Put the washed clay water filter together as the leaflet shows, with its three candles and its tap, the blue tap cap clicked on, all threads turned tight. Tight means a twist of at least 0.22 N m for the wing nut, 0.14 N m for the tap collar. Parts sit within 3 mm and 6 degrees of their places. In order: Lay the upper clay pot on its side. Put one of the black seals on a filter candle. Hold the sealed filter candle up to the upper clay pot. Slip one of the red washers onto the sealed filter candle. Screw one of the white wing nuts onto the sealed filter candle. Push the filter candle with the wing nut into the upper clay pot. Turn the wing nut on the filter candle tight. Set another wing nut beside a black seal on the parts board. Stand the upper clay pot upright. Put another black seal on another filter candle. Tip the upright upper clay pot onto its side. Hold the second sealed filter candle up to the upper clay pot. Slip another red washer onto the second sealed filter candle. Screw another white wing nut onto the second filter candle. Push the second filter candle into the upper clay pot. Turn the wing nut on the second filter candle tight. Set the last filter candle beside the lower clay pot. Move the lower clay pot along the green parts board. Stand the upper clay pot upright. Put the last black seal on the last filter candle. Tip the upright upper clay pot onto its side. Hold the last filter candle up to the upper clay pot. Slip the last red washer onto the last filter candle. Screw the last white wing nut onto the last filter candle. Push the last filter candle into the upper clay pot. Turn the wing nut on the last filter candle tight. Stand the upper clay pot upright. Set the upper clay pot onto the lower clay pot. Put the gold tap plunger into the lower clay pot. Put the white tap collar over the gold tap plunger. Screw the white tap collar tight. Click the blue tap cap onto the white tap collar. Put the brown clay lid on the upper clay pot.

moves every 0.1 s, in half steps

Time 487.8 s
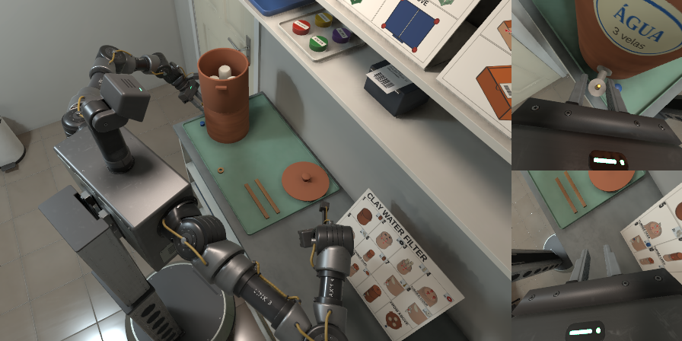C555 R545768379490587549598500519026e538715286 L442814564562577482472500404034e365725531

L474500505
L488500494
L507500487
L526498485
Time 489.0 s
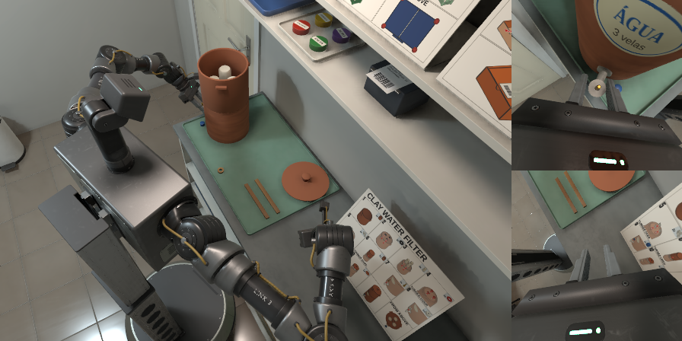C555 R545768379490587549598500519026e538715286 L442814564562577482472500404034e365725531

L471500505
L485500494
L507500487
L527500486
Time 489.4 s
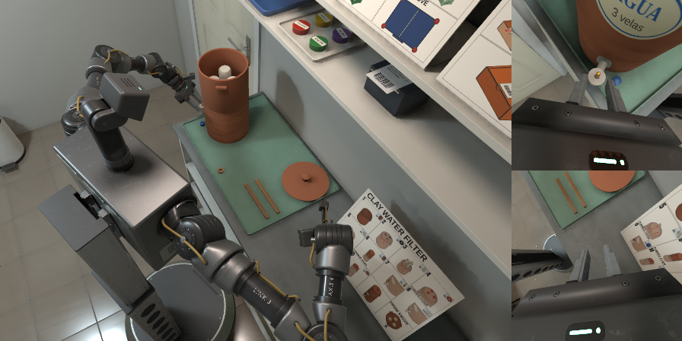C555 R545768380491587549598500519026e538715287 L438814564562577483473500404033e362725531

L539498485
L537500486
L525500496
L510500507
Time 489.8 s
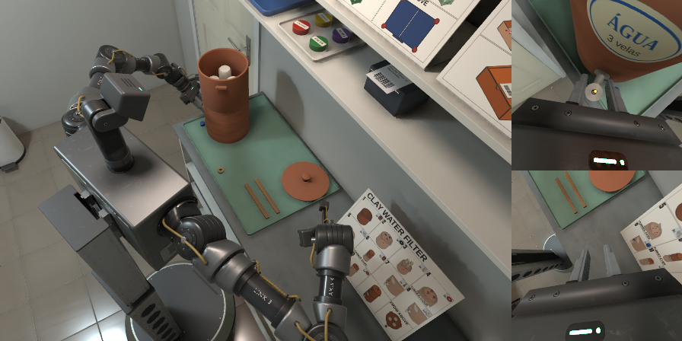C555 R545768380490587549598500519026e538715287 L445814563562577482472500404033e366725531

L491500515
L473500514
L461500515
L461500515
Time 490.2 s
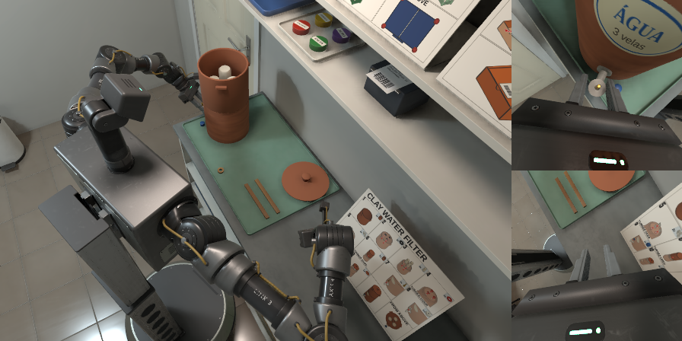C555 R545768379490587549598500519026e538715286 L442814565562577482472500404034e365725531

L473500508
L487500500500498500500
L508500494500490500500
L521498491500480500500
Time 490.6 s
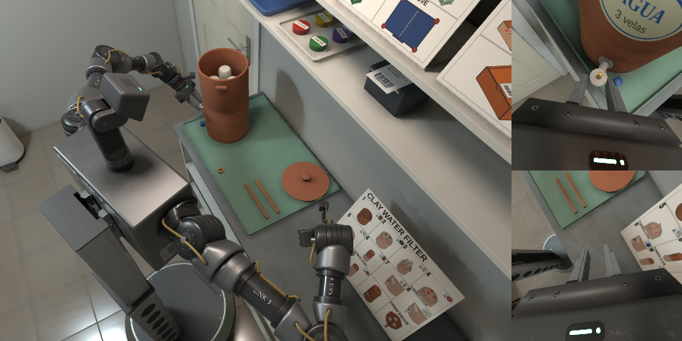C555 R545768380490587549598500519026e538715287 L439814565562577484475500403033e361725531

L518498494500472500500
L507498500500468500500
L498500501500466500500
L498500501500466500500e472498496
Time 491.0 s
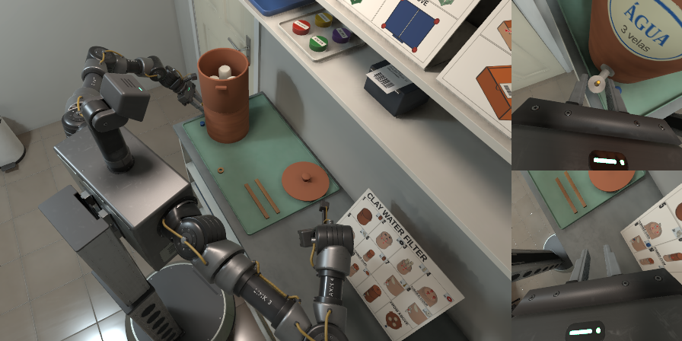C555 R545768380490587549598500519026e538715287 L441814564564577497496500400033e356726530

L498500501500466500500
L501498502502470499500
L500500500500482500500
hold
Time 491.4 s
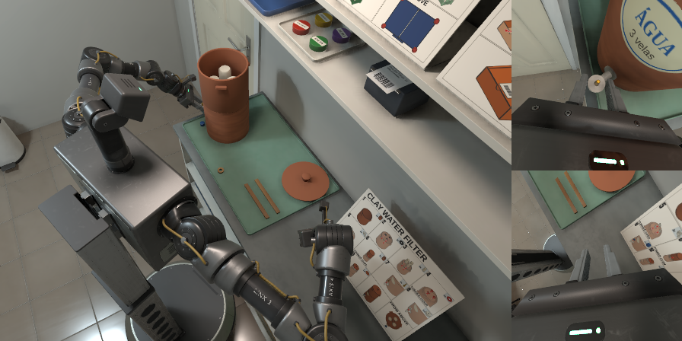C555 R545768380490587549598500519026e538715287 L441814565563577510515500401033e352726529

hold
L501500502502500499492
hold
L500498500500500500500
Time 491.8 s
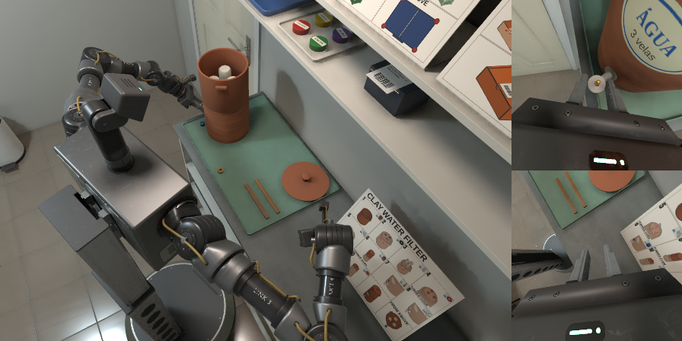C555 R545768380490587549598500519026e538715287 L441814565563577510516501401029e352726529

L499498498
L499498498500502500500
L499498498500510500494
L499498498500518500500
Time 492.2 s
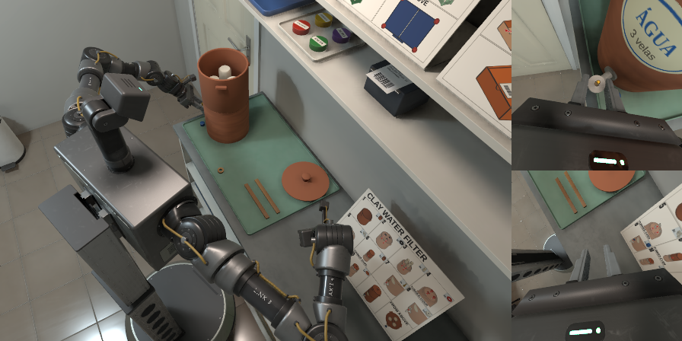C555 R545768380490587549598500519026e538715287 L441814565563577509514500401029e352726529

L499498498500528500500
L499498498500530500500
L499498498500526500500
L499498498500518500500
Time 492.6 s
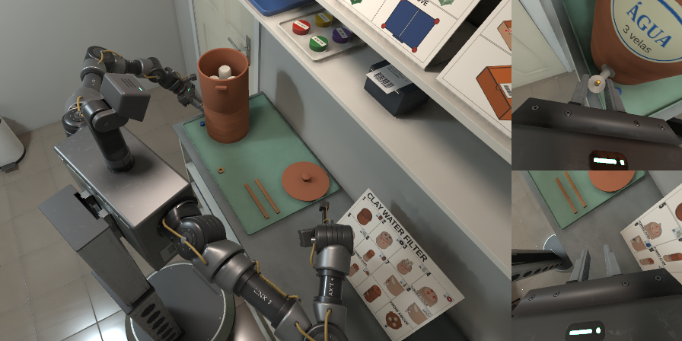C555 R545768380490587549598500519026e538715287 L441814565564577498496500400029e356725530

L499498498500514500500
L499498498500496500500
hold
hold
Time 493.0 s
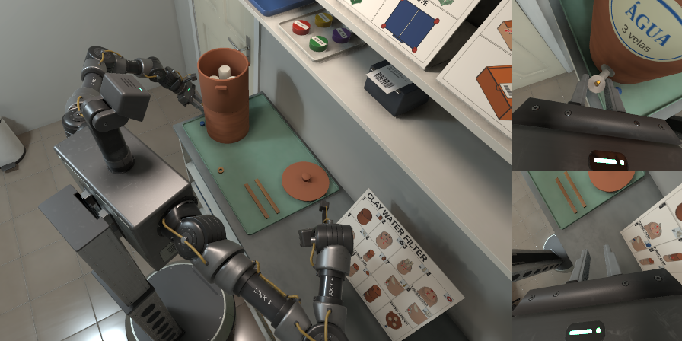C555 R545768380490587549598500519026e538715287 L441814564564577497495500400029e356725530

hold
hold
L499498498500506500500
L499498498500510500500
L499498498500514500500
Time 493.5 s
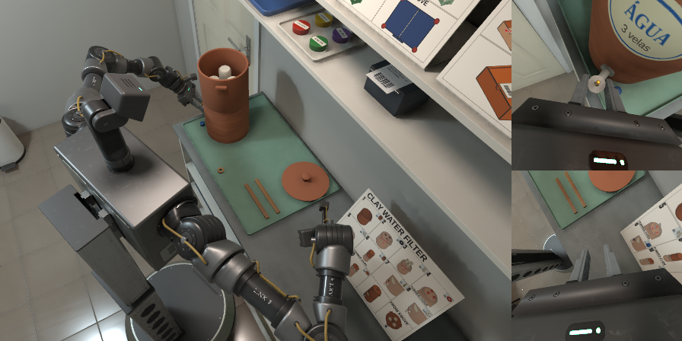C555 R545768380490587549598500519026e538715287 L441814564564577495492500400029e357725530

L499498498500516500500
hold
hold
hold
L499498498500504500513
